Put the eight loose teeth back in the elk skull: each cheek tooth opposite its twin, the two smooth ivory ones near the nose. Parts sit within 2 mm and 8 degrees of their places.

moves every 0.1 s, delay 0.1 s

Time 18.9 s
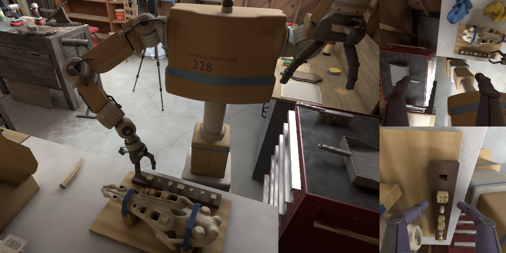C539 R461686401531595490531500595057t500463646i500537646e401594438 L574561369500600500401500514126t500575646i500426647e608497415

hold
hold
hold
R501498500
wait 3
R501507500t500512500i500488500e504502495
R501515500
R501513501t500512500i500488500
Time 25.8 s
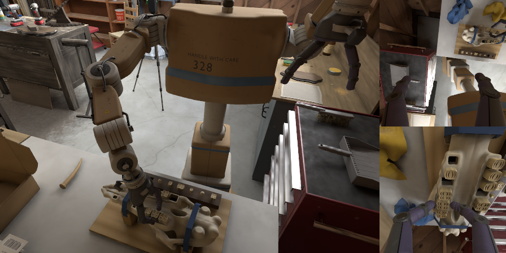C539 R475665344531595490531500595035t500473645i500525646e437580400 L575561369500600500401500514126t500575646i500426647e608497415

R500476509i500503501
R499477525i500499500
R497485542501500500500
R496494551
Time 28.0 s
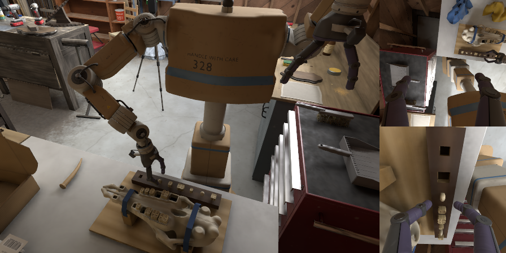C539 R472686398529595491531500595044t500470646i500530647e408597429 L574561369500600500401500514126t500575646i500426647e608497415

hold
hold
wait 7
R501499502
hold
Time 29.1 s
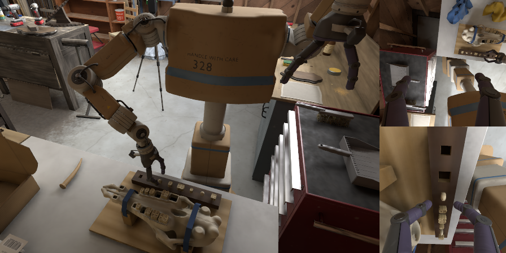C539 R472686397529595491531500595044t500470646i500530647e408597429 L574561369500600500401500514126t500575646i500426647e608497415

hold
hold
R500507501t500512500i500488500
R500515502
R500512502t500513500i500488500
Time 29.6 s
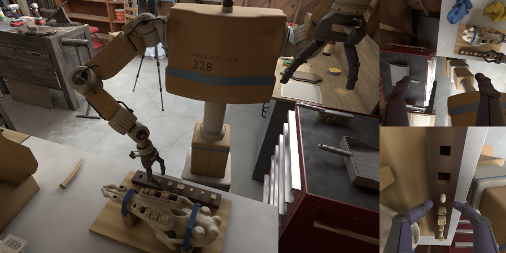C539 R472689397529595491531500595033t500476646i500525647e408597429 L574561369500600500401500514126t500575646i500426647e608497415

R500505501t500511500i500488500
R501501501t500507498i500490497
Rt500516493i500477490
Rt500519491i500474487
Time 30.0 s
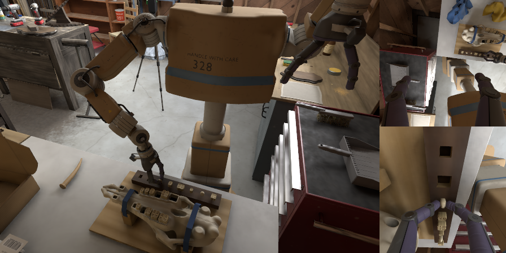C539 R472691397529595491531500595009t500487646i500512646e409599430 L574561369500600500401500514126t500575646i500426647e608497415

R501498501i500476488
R500491501t500513495i500482493
R500482501t500509497i500487495
R499470499
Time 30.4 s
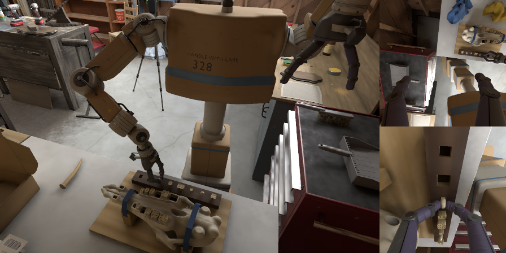C539 R472689398529595491531500595007t500489645i500512646e409599430 L574561369500600500401500514126t500575646i500426647e608497415

R497460497i500487495
R492454491
R486451484t500510495i500485493
R479454477t500511495i500483492
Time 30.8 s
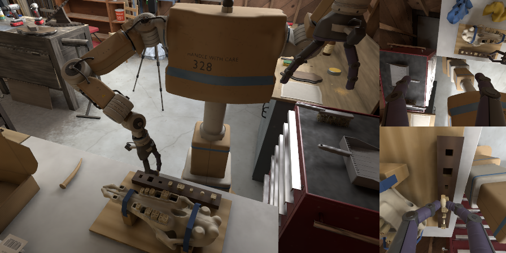C539 R469672395529595490531500595007t500489646i500512646e405591428 L574561369500600500401500514126t500575646i500426647e608497415

R475458472t500512494i500482491
R470465467t500513494i500480491
R468470464t500515493i500478489
R466477462t500513494i500481491
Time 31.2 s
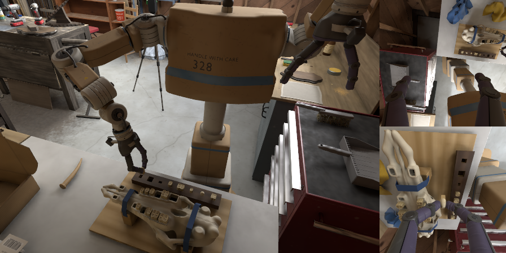C539 R457656382530595490531500595006t500489645i500512646e402580427 L574561369500600500401500514126t500575646i500426647e608497415

R465484461t500508497i500488495e507483485
R467496464t500507497i500489496
R471505467
R482512480t500509496i500487494
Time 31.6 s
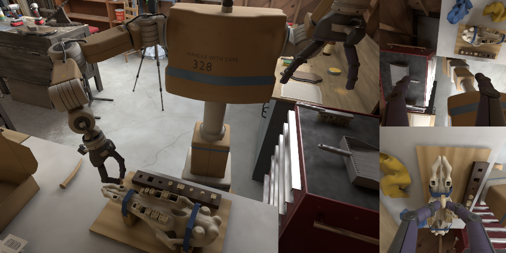C539 R442652365530595491531499595007t500489646i500512646e404573421 L574561369500600500401500514126t500575646i500426647e608497415

R493515492t500510495i500484493
R499510500t500512495i500482492
Rt500507497i500490496
Rt500506497
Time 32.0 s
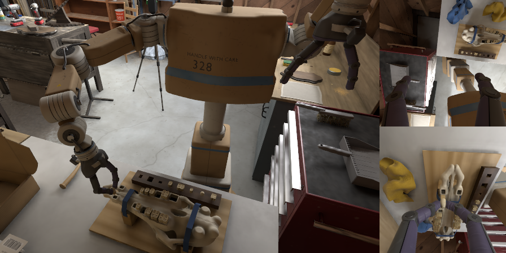C539 R438657361530595491531499595007t500489646i500512646e407575418 L574561369500600500401500514126t500575646i500426647e608497415

hold
hold
hold
hold
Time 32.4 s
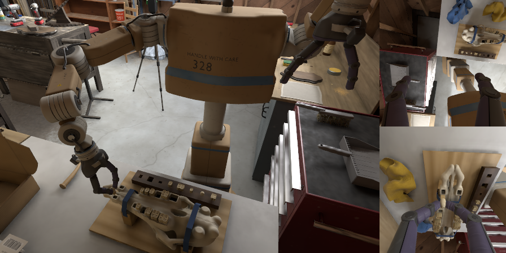C539 R439657361529595491531500595007t500488645i500512646e407575418 L574561369500600500401500514126t500575646i500426647e608497415

R502498501t500508497i500489495
hold
hold
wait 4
R501505502t500511496i500485494
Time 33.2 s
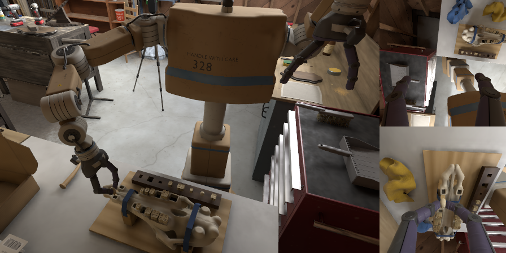C539 R439657361529595491531500595007t500488645i500512646e407575418 L574561369500600500401500514126t500575646i500426647e608497415

R501511503t500511495i500484493
R501514503t500511495
R501513502
R501511501
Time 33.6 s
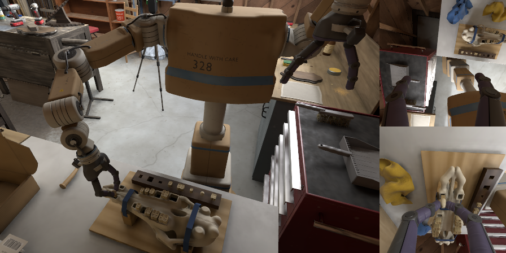C539 R439662361529595491531500595007t500489645i500512646e408577418 L574561369500600500401500514126t500575646i500426647e608497415

R502510501
R501509502t500513494i500480491
R501507502t500516492i500476488
R501505502t500518491i500473486
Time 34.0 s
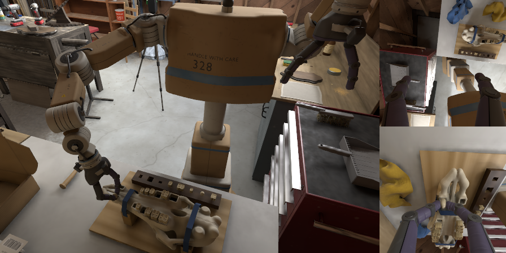C539 R439666361530595490531500595006t500489645i500512645e409579417 L574561370500600500401500514126t500575646i500426647e608497415

Rt500521489i500470483
Rt500523487i500467481
Rt500524486i500466480
Rt500518490i500473486
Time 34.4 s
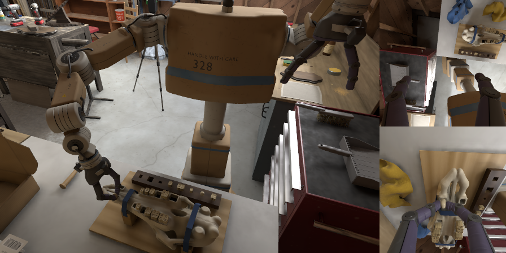C539 R439666361530595490531500595005t500489645i500511645e410579417 L575561370500600500401500514126t500575646i500426647e608497414

Rt500506498i500490497
R501503502t500499500i500501500
R501501502t500497500i500503500
R501500502t500496500i500505501
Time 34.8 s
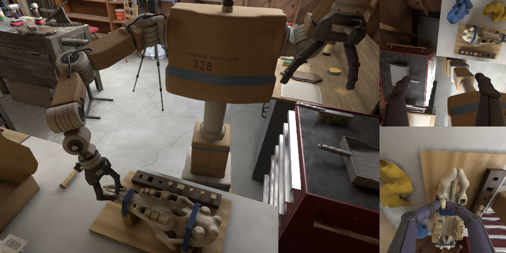C539 R439666361530595491531500595008t500487645i500512645e410579417 L574561369500600500401500514126t500575646i500426647e608497414

R501497502t500482500i500520502
R501493503t500478500i500528502
R502483504t500484500i500529501
R506476506i500512500
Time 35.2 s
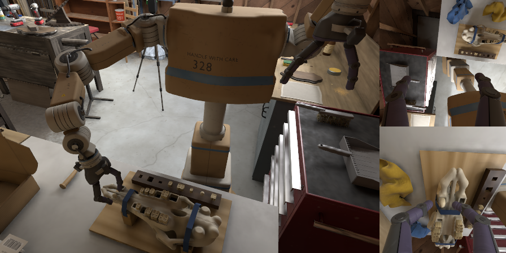C539 R439664361529595491531500595047t500468646i500531646e409579417 L574561369500600500401500514126t500575646i500426647e608497415

R521477515i500499500
R535484526
R542493531500500499500
R543501533
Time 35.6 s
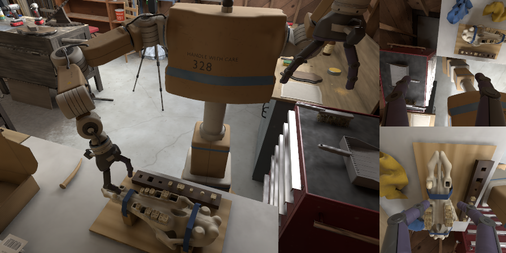C539 R449657369529595490531500595054t500465646i500536646e405576421 L574561369500600500401500514126t500575646i500426647e608497415

R543508532500500498500
R542513531i500499500
R540518530
R539523530500499499500
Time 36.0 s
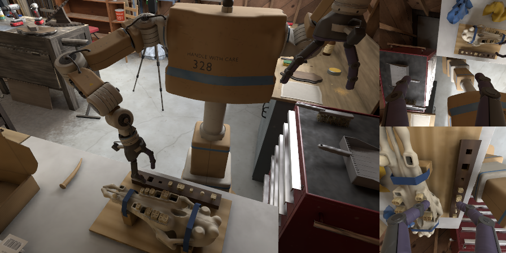C539 R467661382531595490531500595053t500465646i500535646e405582423 L574561369500600500401500514126t500575646i500426647e608497415

R534528526
R530534523500500499500e515525498
R522538518e514524501
R514538512
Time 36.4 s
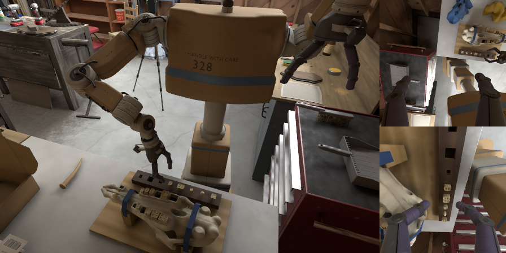C539 R481675392532594490531499595053t500465646i500535646e411592422 L574561369500600500401500514126t500575646i500426647e608497415

R506529506
R502518502
R500508501
hold
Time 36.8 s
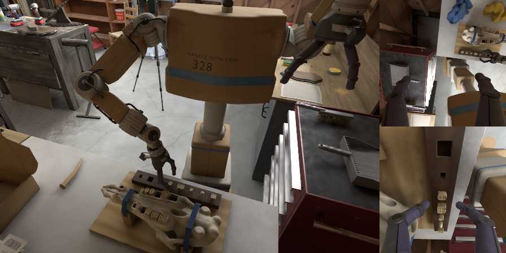C539 R483686394532594490531500595053t500465646i500535646e415600424 L574561369500600500401500514126t500575646i500426647e608497415

hold
hold
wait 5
R499507500t500511500i500488500
R499514500
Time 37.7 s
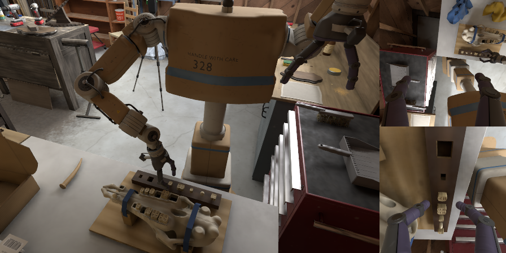C539 R483687394532594490531500595052t500466646i500534646e415600424 L574561369500600500401500514126t500575646i500426647e608497415

R500512500t500511500i500488500
R501505501t500511500i500488500
R501501501t500511500i500488500
Rt500502500i500495499
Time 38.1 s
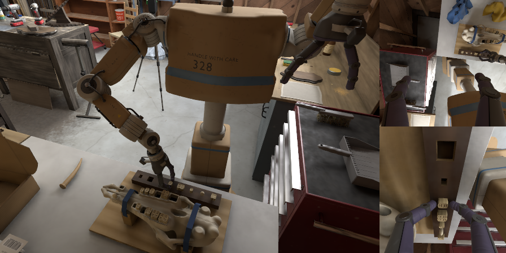C539 R483691394532594490531500595022t500481646i500519647e416602425 L574561369500600500401500514126t500575646i500426647e608497415

Rt500511495i500481492
R500499501t500520490i500469484
R500492501t500523489i500468483
R500482501t500516493i500477489
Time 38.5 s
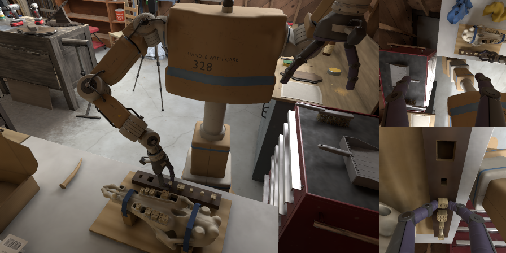C539 R483691394532594490531500595015t500484645i500515646e416602425 L574561369500600500401500514126t500575646i500426647e608497415

R500470499t500510496i500485494
R499460496
R496454489t500513495i500481492
R492451481t500516493i500477489
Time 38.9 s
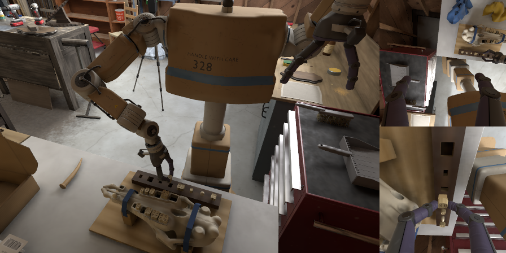C539 R482678392532594489531500595016t500484645i500516646e414597423 L574561370500600500401500514126t500575646i500426647e608497415

R488454472t500518492i500474487
R486459466t500521490i500471484
R484463459t500519491i500472486
R483469456t500513495i500481492
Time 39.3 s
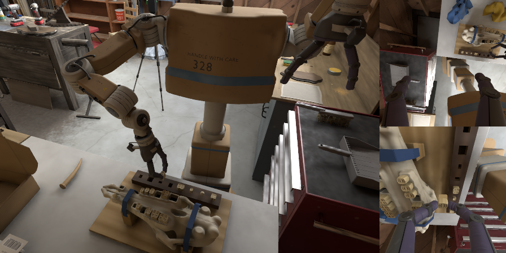C539 R476659379532594490531500595015t500484645i500515646e412585418 L574561369500600500401500514126t500575646i500426647e608497415

R482477454t500510496i500485494
R481485453
R481496454t500512495i500483493
R483505459t500514494i500479491
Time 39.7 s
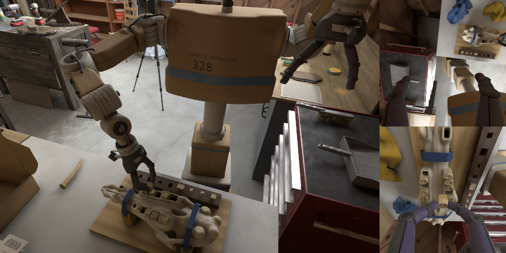C539 R468651359532594490531499595016t500484645i500516646e416577410 L574561369500600500401500514126t500575646i500426647e608497415

R489512474t500517492i500475488
R496514491t500519491i500472486
R499510500t500522489i500469483
Rt500516493i500476489
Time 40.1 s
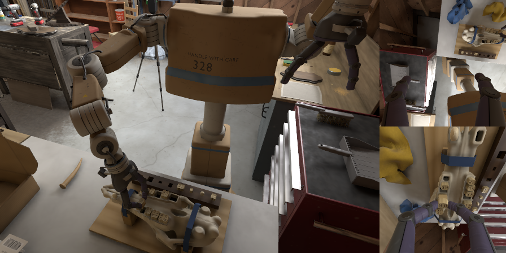C539 R464657349532594491531499595015t500484645i500516646e424576405 L575561369500600500401500514126t500575646i500426647e608497415

Rt500509496i500485494
hold
Rt500510496
hold
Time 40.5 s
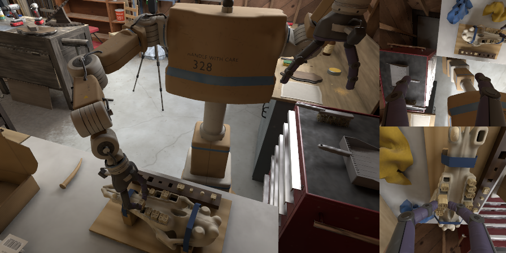C539 R464657349532594490531500595016t500483645i500516646e424577405 L574561369500600500401500514126t500575646i500426647e608497415

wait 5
R501499502
hold
hold
hold
R501504503
R501511503
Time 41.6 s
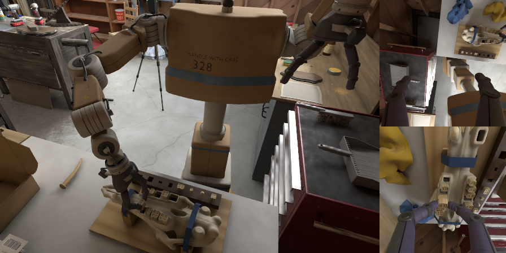C539 R465657349532594490531500595016t500483645i500516646e424577405 L574561369500600500401500514126t500575646i500426647e608497415

R501513502
R501513502
R500511502
R500510502
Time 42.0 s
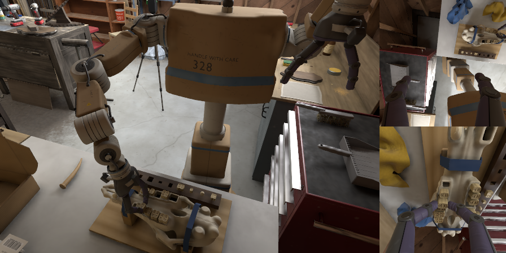C539 R465663349532594490531500595016t500484645i500516646e425580405 L574561369500600500401500514126t500575646i500426647e608497415

R500510502t500513495i500481492
R500508502t500516494i500477490
R500505502t500518492i500474488
Rt500521490i500471485
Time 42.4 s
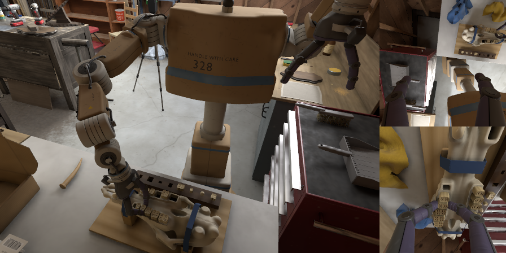C539 R465666350532594490531500595015t500484645i500515645e426581405 L575561370500600500401500514126t500575646i500426647e608497415

Rt500523489i500468483
Rt500524488i500467482
R500504502t500518492i500474488
R500503502t500506498i500491497
Rt500499500i500501500
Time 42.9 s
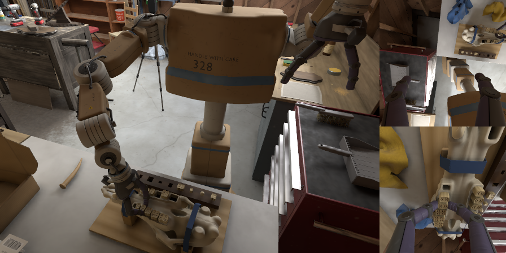C539 R465666349532594490531499595015t500484645i500515645e427581405 L575561369500600500401500514126t500575646i500426647e608497414

R500501502t500497500i500503500
R500500503t500495500i500505501
R500497502t500482501i500520502
R500493502t500482501i500524502
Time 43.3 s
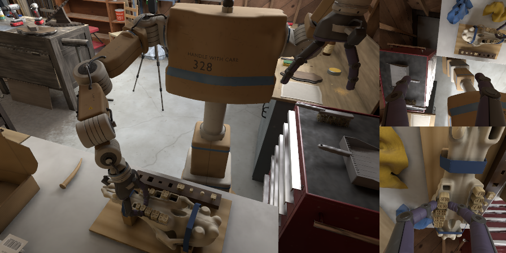C539 R465666349532594490531499595020t500480645i500517644e427582405 L575561369500600500401500514126t500575646i500426647e608497415

R501485503t500488500i500524501
R504477506t500496500i500509500
R512477519i500499500e486491506
R522483532
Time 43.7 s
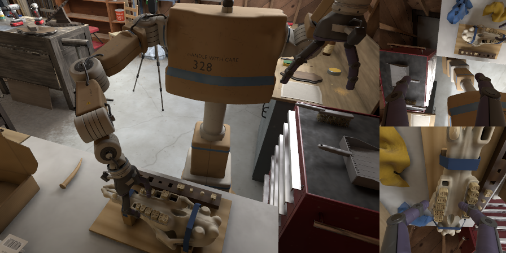C539 R465661350532594490531500595060t500464646i500540646e424579406 L574561369500600500401500514126t500575646i500426647e608497415

R528493540500500499500
R530501543i500498500
R530508542
R529513541500499499500
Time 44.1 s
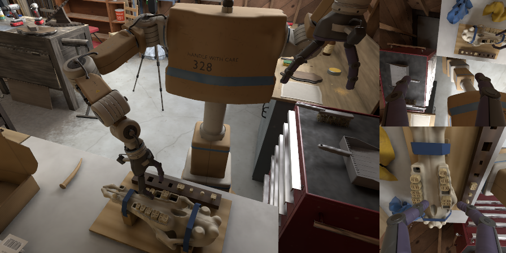C539 R476657365532594489531500595056t500464646i500537646e417581411 L574561370500600500401500514126t500575646i500426647e608497415

R528519539500499498500
R526524536
R523530533
R519535528
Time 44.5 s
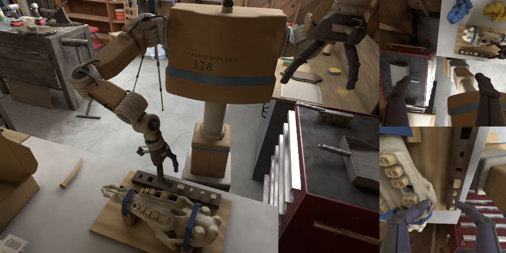C539 R487666382533594489531500595056t500464646i500536646e418590414 L574561369500600500401500514126t500575646i500426647e608497415

R513537520
R508537513
R503527506
R501516503
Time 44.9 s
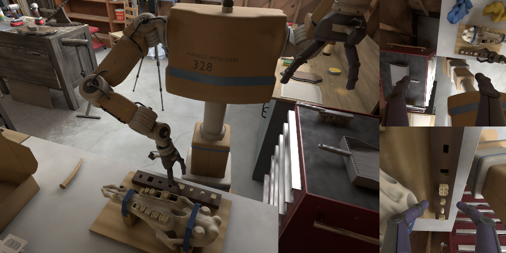C539 R494681390533594490531500595056t500464646i500536646e422600418 L575561369500600500401500514126t500575646i500426647e608497415

R500507501
hold
hold
hold
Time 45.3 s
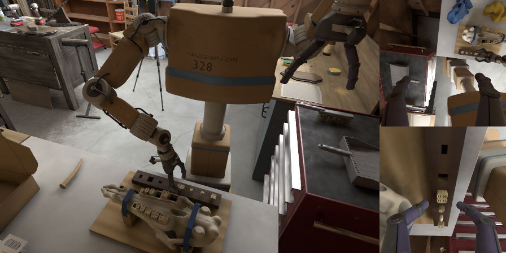C539 R494686391534594489531500595056t500464646i500536646e423603419 L575561369500600500401500514126t500575646i500426647e608497415

hold
hold
R501498500
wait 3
R500507500t500512500i500488500
R499514500
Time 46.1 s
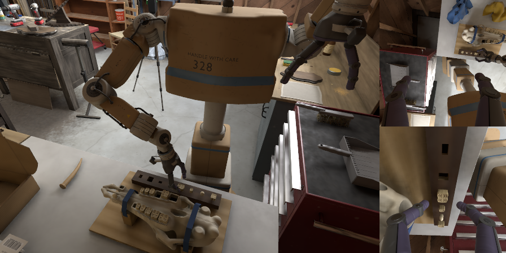C539 R494686390534594489531500595056t500464646i500536646e423603419 L575561369500600500401500514126t500575646i500426647e608497415

R499512500t500512500i500488500
R500506501t500512500i500488500
Rt500511500i500489500
Rt500503499i500496499
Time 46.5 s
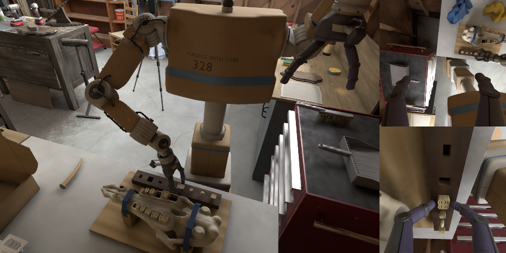C539 R494691390534594489531500595028t500478646i500523646e424605420 L575561369500600500401500514126t500575646i500426647e608497415

Rt500510496i500484494
R500498501t500520490i500471485
R500491501i500472487
R500483500t500512495i500482493
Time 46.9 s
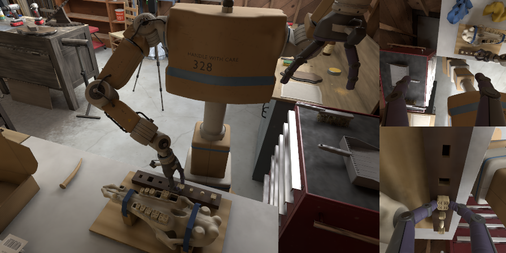C539 R494691390534594489531500595019t500483645i500518646e424605420 L575561369500600500401500514126t500575646i500426647e608497415

R500472500t500510496i500485494e495485491
R500463498
R499454493t500512495i500483493
R498449487t500515494i500479491
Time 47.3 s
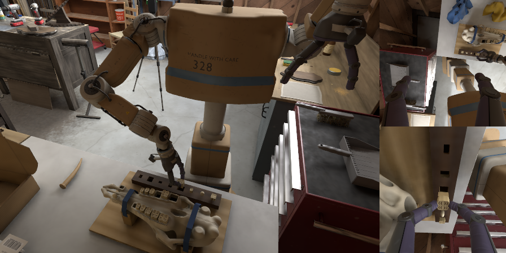C539 R493681390534593489531500595019t500483645i500518646e422599417 L574561369500600500401500514126t500575646i500426647e608497415

R497450481t500517493i500475489
R496454474t500519491i500471486
R494458465t500522490i500468484
R493467460t500524488i500465481
